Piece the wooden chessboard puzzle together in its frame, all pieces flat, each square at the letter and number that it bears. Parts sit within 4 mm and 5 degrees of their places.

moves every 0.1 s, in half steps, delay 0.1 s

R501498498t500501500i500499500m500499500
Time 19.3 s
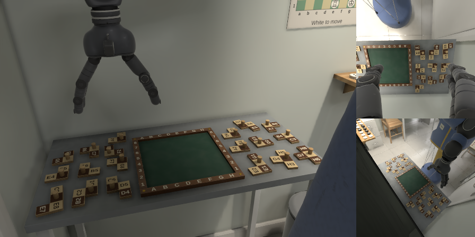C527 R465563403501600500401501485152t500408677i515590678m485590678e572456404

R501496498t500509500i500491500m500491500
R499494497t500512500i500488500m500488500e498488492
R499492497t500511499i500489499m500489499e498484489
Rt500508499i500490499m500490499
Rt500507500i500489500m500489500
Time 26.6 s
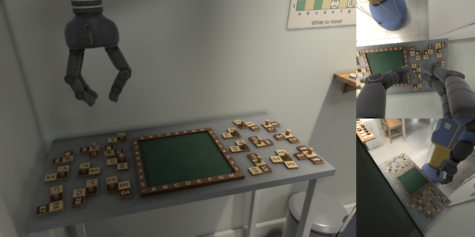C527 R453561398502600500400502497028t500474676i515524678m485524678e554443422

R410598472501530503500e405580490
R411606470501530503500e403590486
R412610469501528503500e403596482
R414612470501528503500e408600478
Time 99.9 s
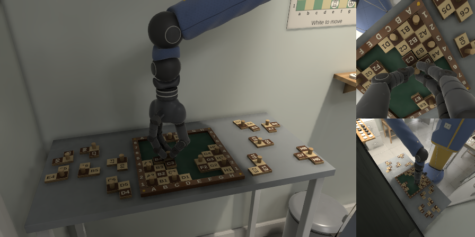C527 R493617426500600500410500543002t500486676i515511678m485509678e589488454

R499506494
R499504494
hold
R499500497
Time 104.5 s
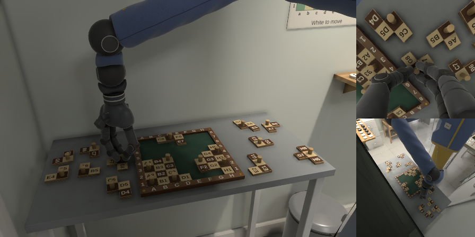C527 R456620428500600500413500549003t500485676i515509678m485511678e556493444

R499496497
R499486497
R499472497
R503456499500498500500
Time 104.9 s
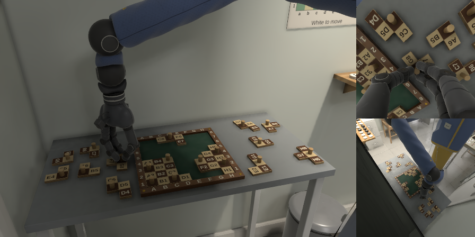C527 R456618428500600500413500549002t500486676i515510678m485510678e556491444

R512448504500490500500
R534456518500472500500e536462508
R557468534500450500500
R581484551500430500500
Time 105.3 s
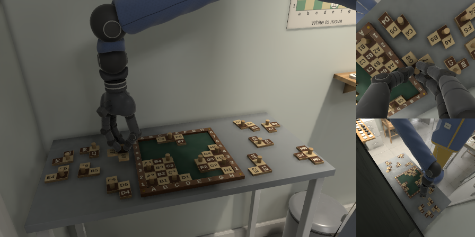C527 R461609431500600500407500536002t500486676i515510678m485510678e564483445

R596492561501418498500e583466521
R601498565501414498500e585464517
R598496562501412498500e585466515
R598496562501412498500e584468512
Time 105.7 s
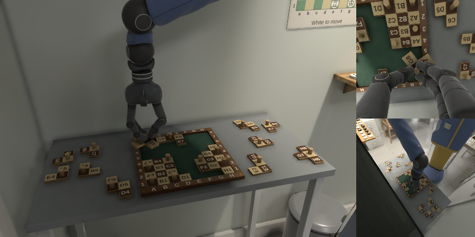C527 R481608444500600500402500478002t500486677i515510678m485510678e582475449

R598496562501414498500e579470508
R596498561500416500500e577472504
R591502558501420498500
R571512544501438498500e555504509
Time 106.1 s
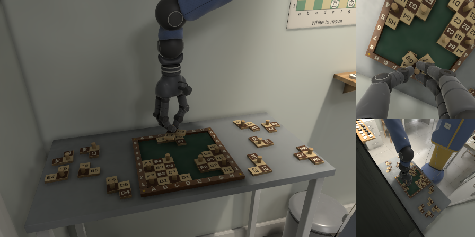C527 R501609457500600500433499426002t500486677i515510678m485510678e599469451

R544520528501460498500e540534516
R521528512501480498500e522550518
R505524503e510544514
R501514498e502528508
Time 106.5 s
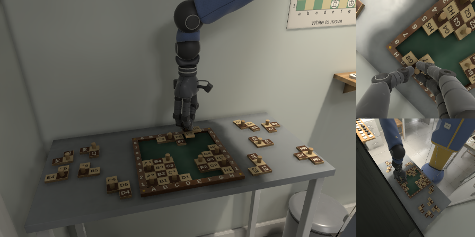C527 R509613463500600500455500411002t500486677i515510678m485510678e605476453

hold
hold
hold
hold
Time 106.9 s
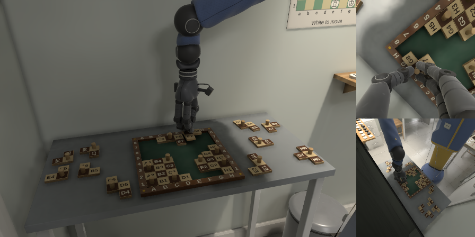C527 R509615463500600500454500411002t500486677i515510678m485510678e605477454

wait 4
R498496496
hold
hold
hold
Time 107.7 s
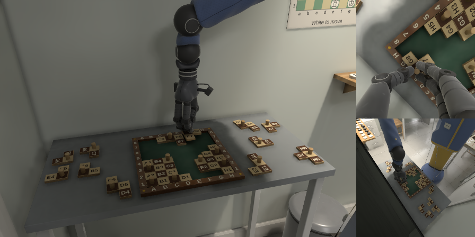C527 R509615463500600500454500411002t500486677i515510678m485510678e605477454

R499500497500498500500
R499502494
R499504494
R499504497
R499506497
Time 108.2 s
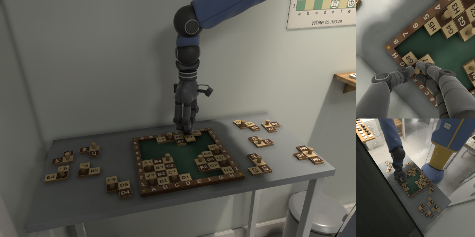C527 R509616463500600500455500411002t500486677i515510678m485510678e605478454

R499506497
R498506499
R497504501
R496502499
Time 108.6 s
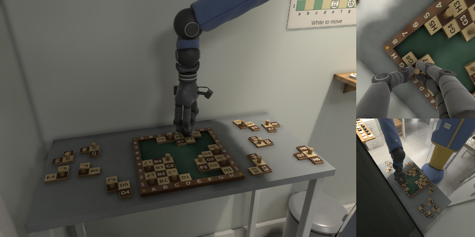C527 R509618463500600500455500411002t500486677i515510678m485510678e604479454

R497502498
hold
R499498497
hold
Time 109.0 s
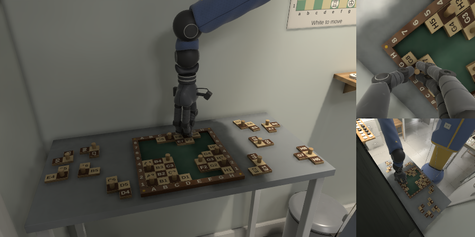C527 R509618463500600500455500411002t500486676i515510678m485510678e604479454

hold
Rt500502499m500499499
Rt500499500i500502500m500502500
Rt500497500i500506500m500505500
Rt500496500i500507500m500506500
Ri500507500m500506500
Ri500503500m500503500
hold
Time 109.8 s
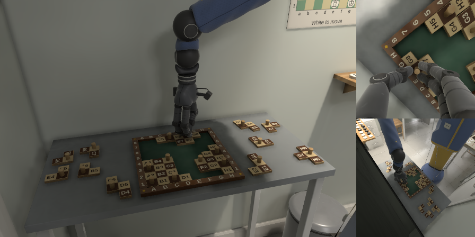C527 R508618463500600500455500411012t500482676i515517678m485517678e604479454

hold
R499486497t500496500i500504500m500504500
R501474498t500493500i500507500m500507500
R506462499t500493500i500507500m500507500
R519458501500502500500
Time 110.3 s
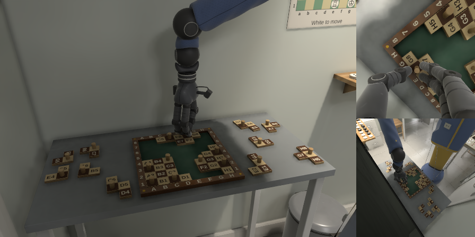C527 R509615463500600500455500411022t500477676i515521678m485521678e605477454

R549466510500504500500
R584480519500508500500e595520507
R612490524500510500500
R629496528500510500500
